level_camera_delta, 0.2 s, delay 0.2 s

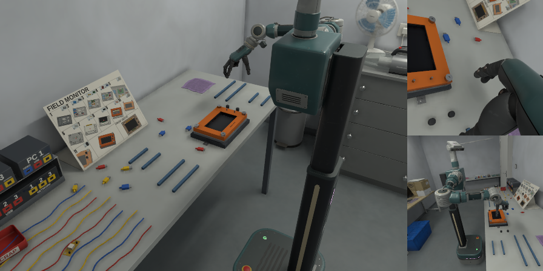R 158 702 1561, 0 100 0, -97 0 -25, 96, tips 15 -10 124, 23 104 125, 6 104 125, -10 40 66, -21 39 60. Base. Camera 1715, -1 57 82, 100 2 0

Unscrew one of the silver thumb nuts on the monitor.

R434501461501559500461t500524501i500480501m500479500r500500499l500501499 B500500500
